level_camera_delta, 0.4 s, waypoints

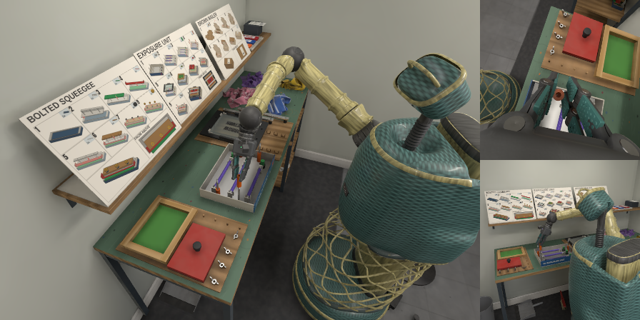R 10 738 717, -17 87 -47, -94 0 34, 18. Camera 937, 1 68 74, 100 -2 0

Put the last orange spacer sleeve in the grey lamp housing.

R500558500500500500482
